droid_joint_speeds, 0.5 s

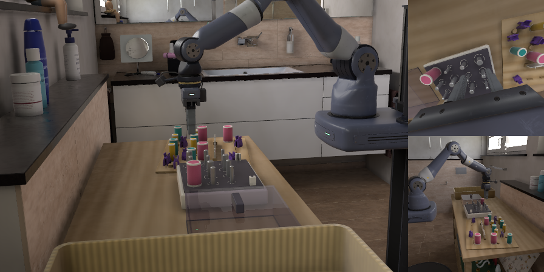R joints -15 53 63 0 63 15, 605 145 952, 0 0 -100, 0 -100 0, 46. Torso joints 555. Base. Camera 703 1532 1256, -9 -97 -23, -99 10 -3

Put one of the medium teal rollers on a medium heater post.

[0.41, -0.04, 0.22, 0.00, -0.19, -0.41, 0.58, 0.000, 0.000, 0.000, 0.000]
